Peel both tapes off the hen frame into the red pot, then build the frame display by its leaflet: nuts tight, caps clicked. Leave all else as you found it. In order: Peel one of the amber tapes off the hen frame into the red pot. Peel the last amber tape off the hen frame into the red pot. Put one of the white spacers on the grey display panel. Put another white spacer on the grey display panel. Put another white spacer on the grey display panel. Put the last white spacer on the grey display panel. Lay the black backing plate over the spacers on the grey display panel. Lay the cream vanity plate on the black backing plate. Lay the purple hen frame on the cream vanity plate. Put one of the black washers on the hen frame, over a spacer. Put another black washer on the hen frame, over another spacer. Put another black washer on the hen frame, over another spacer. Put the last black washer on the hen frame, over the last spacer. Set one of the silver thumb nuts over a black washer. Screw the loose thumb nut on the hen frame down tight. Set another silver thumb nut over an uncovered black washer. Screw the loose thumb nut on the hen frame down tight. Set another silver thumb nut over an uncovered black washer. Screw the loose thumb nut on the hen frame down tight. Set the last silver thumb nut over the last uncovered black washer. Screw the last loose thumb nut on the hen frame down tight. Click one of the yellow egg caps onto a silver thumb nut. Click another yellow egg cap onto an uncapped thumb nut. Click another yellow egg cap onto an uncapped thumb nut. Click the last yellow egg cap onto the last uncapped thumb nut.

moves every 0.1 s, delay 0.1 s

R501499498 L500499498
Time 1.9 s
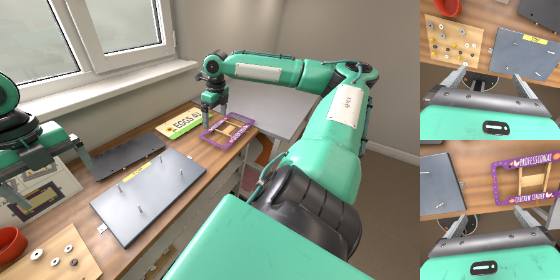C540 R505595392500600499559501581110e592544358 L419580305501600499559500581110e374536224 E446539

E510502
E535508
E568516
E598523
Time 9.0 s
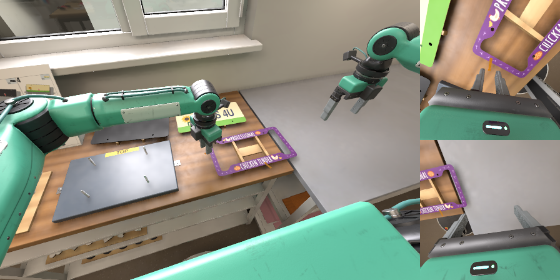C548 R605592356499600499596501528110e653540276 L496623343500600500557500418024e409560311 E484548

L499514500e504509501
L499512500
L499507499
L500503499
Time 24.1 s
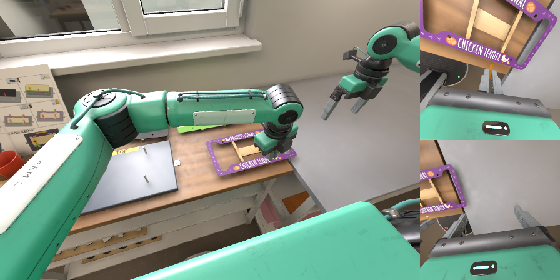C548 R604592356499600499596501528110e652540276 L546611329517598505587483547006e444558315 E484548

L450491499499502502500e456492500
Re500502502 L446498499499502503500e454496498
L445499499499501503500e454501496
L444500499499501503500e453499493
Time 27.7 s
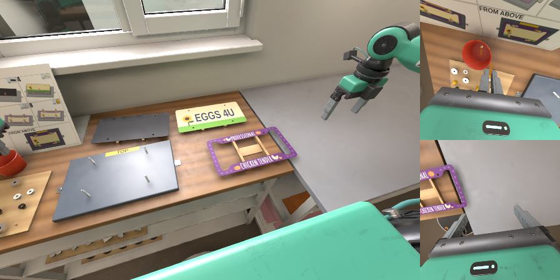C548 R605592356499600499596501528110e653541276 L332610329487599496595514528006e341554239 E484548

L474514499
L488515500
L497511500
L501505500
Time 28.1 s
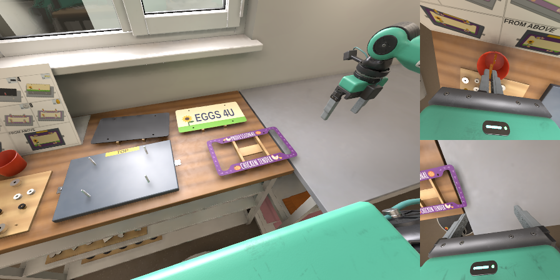C548 R605592356499600499596501528110e654541276 L324616329485599496595515527006e341556239 E484548

hold
hold
L500499499
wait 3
L501499500
hold
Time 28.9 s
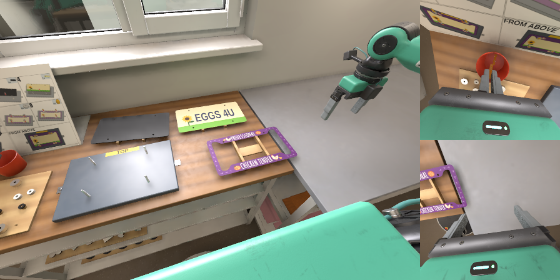C548 R605592356499600499596501528110e654541276 L324616330485599496595515527006e341557239 E484548

L501500499
hold
hold
L500510499
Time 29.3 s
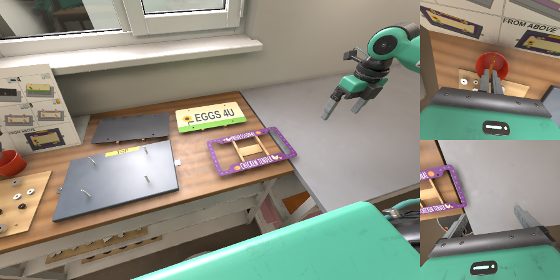C548 R605592356499600499596501528110e654541276 L325616330485599496595515527006e341557239 E484548

L500520499
L500521500
L500518500
L500512499
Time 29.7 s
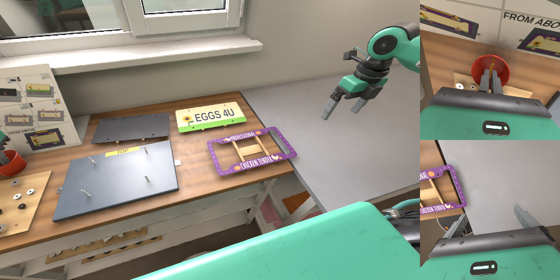C548 R605592356499600499596501528110e654541276 L325625330485599496595515527006e341560240 E484548

L500507499
hold
hold
hold
L500499499500500500523
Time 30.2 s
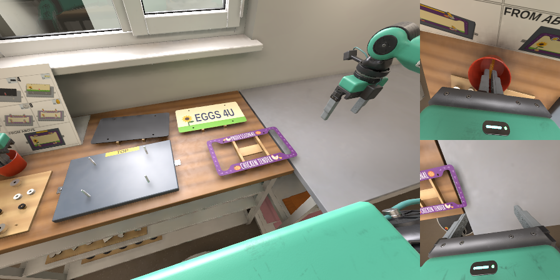C548 R605592356499600499596501528110e653541276 L325627330485599496595515527006e341560240 E484548

hold
hold
hold
L500492499
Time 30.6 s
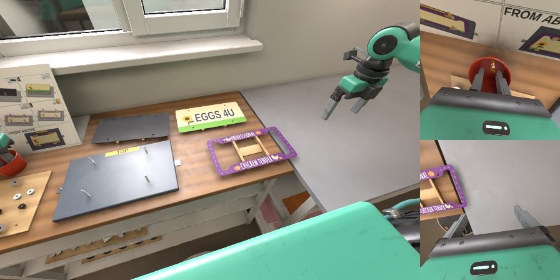C548 R605592356499600499596501528110e654541276 L325627330485599496595515527029e341560240 E484548

L500481499
L502470496e499489497
L506462492500501499500e499486494
L512461485501501497500e497488486
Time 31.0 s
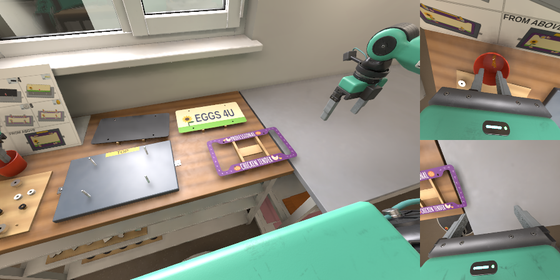C548 R605592356499600499596501528110e654541276 L326616328486599496595515527029e341557238 E484548

L519466476501500496500
L523468470501500495500
L525470468501501494500
L525471469501501494500
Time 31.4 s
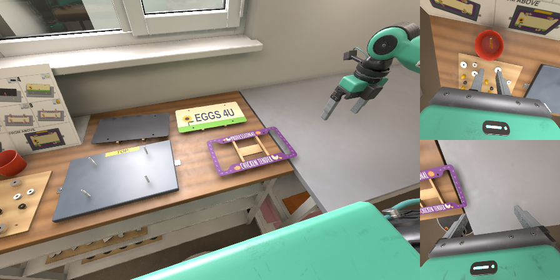C548 R605592356499600499596501528110e654541276 L335601317493600498596508526029e339554225 E484548

L524472470501500495500
L521476474501500495500
L515483481
L510489488500500497500
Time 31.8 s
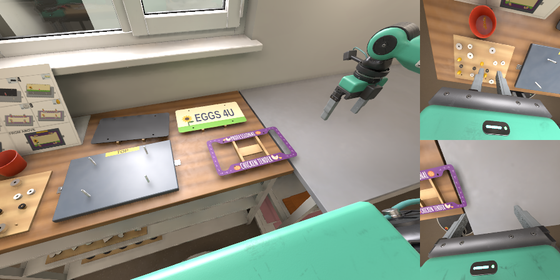C548 R605592356499600499596501528110e653541277 L344591306498600500597501526029e338553215 E484548

L506493493
L503496496
hold
hold
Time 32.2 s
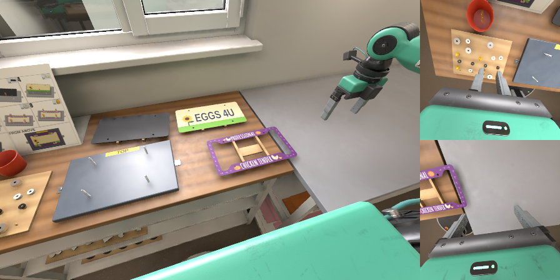C548 R605592356499600499596501528110e653541277 L345589304500600500597500526029e338553214 E484548

hold
L491508500500500500496
L481517501
L472526502
L467531504
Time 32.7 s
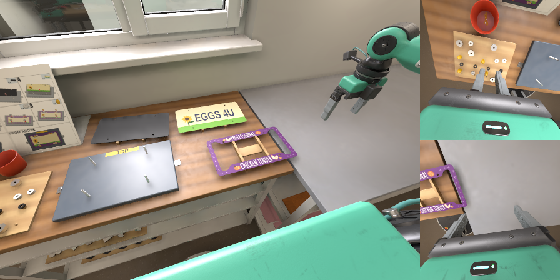C548 R605592356499600499596501528110e653541277 L340594305500600500597500526025e338554213 E484548

L464533504500499500500e500503506
L465533504e500502507
L470536503e500504507
L477538502
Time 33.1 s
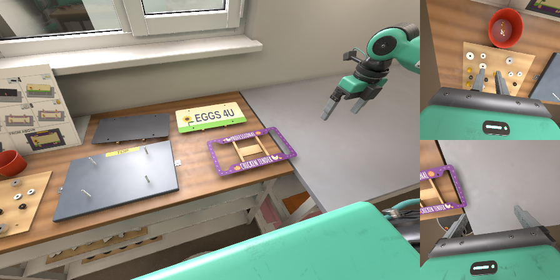C548 R605592356499600499596501528110e654541277 L324610307501600499596499527025e338556215 E484548

L486532501
L494523500
L499513500
L501506500
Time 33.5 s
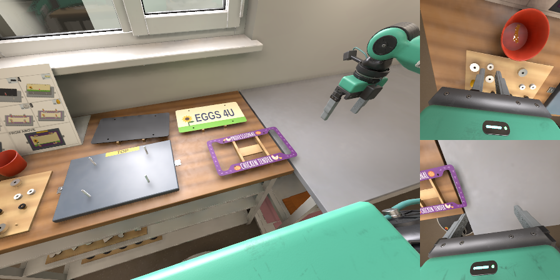C548 R605592356499600499596501528110e654541276 L319623307501600499596499527025e338559217 E484548

L501502500
hold
hold
L500508499
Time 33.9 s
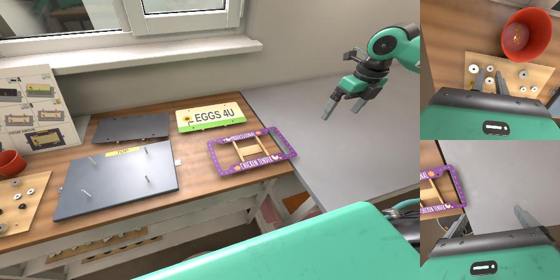C548 R605592356499600499596501528110e654541277 L319624308501600500596500527025e338559217 E484548

L500516499500499501500
L501516499
L501512500
L501508499
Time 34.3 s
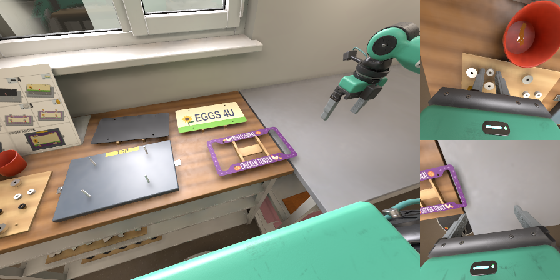C548 R605592356499600499596501528110e654541276 L319630308500600499596500528025e338560218 E484548

L500504499
hold
hold
hold
L500500499501500500486
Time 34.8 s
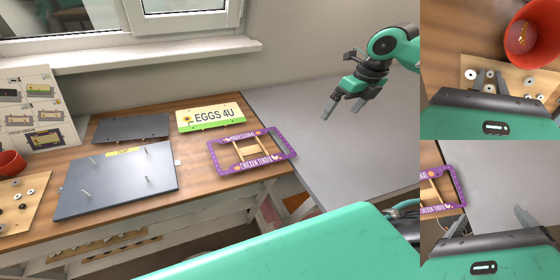C548 R605592356499600499596501528110e653541277 L319631308500600500596500528025e338561218 E484548

L500497499
L500486499500500500500
L501472499
L507461499500500500493
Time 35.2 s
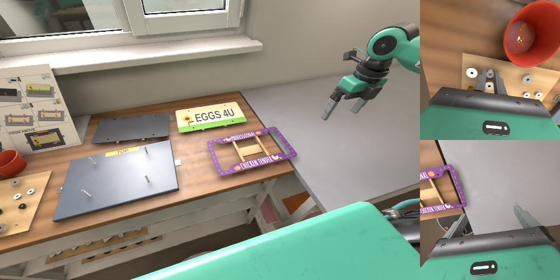C548 R605592356499600499596501528110e654541276 L320625308500600500596500528017e338560217 E484548

L514457498500500500504
L528465497e501491496
L541479497
L549491497
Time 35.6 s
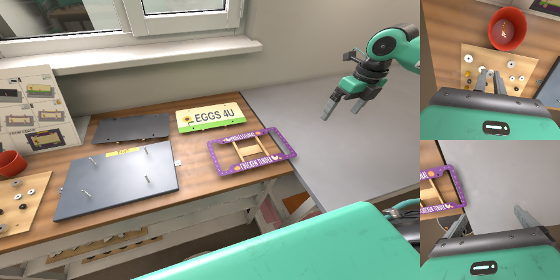C548 R605593356499600499596501528110e654541277 L331612307499600500596501528017e338557214 E484548

L552498497
L551500496
L551500496
L552500497
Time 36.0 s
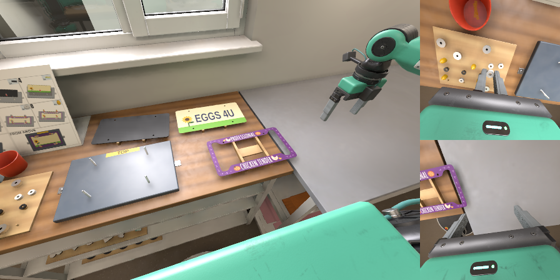C548 R605593356499600499596501528110e653541277 L354611306499600500596501528017e338558214 E484548

Re500502500 L552500497e500497513
L553500497e500496515
L552500496e501498519
L552500496e502498524
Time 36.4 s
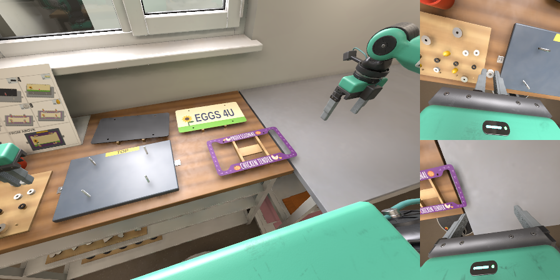C548 R605592356499600499596501528110e653540276 L377611305499600500596501528017e338556220 E484548

L551500496e502498525
L551500497
L549500497
L538501497
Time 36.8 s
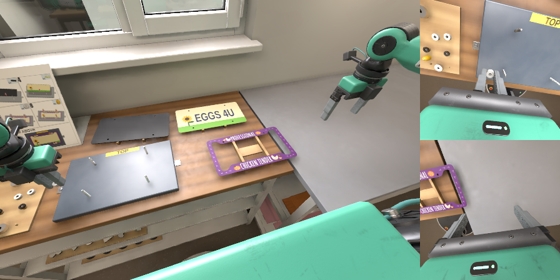C548 R605592356499600499596501528110e653540276 L399611304499600500596501528017e339555232 E484548

L526502498
L515502498
L507502498
L502501499
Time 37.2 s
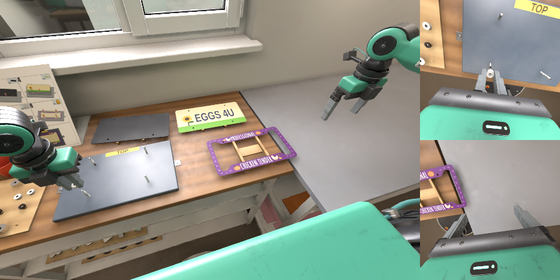C548 R605592356499600499596501528110e653540276 L407612303500600500596500528017e341556238 E484548

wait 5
L499500499
hold
hold
L499499499
hold
L499504499
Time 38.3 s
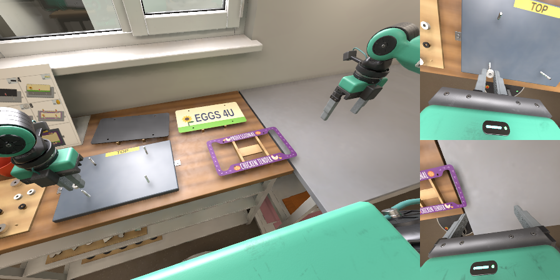C548 R605592356499600499596501528110e653540276 L407612303500600500596500528017e341556238 E484548

L499512498
L499516498
L499514499
L500510499
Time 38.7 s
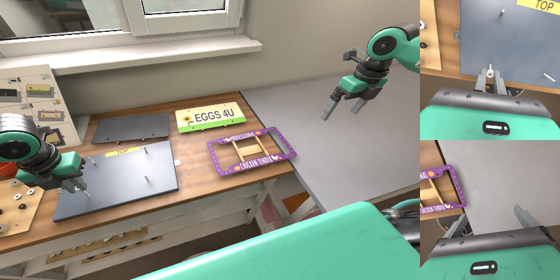C548 R605592356499600499596501528110e653540276 L406617303500600500596500528017e340558238 E484548

L500506499
L500507499
hold
hold
